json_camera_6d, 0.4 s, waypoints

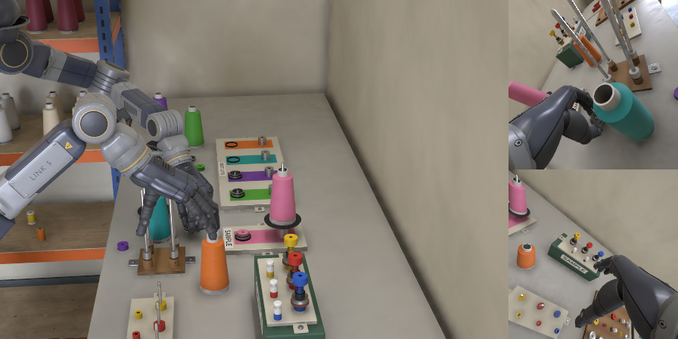R -130 98 1255, 1 91 42, 100 -4 6, 96, tips 15 -12 123, 21 106 124, 4 106 125, -13 107 122, -28 104 102. L -147 126 1721, 4 92 38, -56 -29 77, 23, tips 15 -27 124, 24 -65 125, 7 -66 125, -10 -40 60, -21 -39 54. Base. Camera 1693, -1 -91 -41
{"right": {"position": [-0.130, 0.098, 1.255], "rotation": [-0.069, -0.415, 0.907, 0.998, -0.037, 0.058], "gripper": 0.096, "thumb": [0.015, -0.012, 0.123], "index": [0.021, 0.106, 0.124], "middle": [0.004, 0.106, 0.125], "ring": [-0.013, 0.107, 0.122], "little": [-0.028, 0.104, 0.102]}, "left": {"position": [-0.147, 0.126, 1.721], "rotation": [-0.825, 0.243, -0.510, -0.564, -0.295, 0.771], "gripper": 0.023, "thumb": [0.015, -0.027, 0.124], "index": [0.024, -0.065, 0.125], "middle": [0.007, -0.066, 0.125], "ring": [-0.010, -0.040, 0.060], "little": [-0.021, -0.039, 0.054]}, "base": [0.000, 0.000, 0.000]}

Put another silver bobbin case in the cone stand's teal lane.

{"right": {"position": [-0.130, 0.098, 1.255], "rotation": [-0.069, -0.415, 0.907, 0.998, -0.038, 0.058], "gripper": 0.096, "thumb": [0.015, -0.012, 0.123], "index": [0.021, 0.106, 0.124], "middle": [0.004, 0.106, 0.125], "ring": [-0.013, 0.107, 0.122], "little": [-0.028, 0.104, 0.102]}, "left": {"position": [-0.134, 0.077, 1.771], "rotation": [-0.753, 0.278, -0.596, -0.657, -0.265, 0.706], "gripper": 0.009, "thumb": [0.016, -0.039, 0.121], "index": [0.023, -0.059, 0.124], "middle": [0.006, -0.061, 0.123], "ring": [-0.010, -0.042, 0.056], "little": [-0.021, -0.040, 0.052]}, "base": [0.000, 0.000, 0.000]}
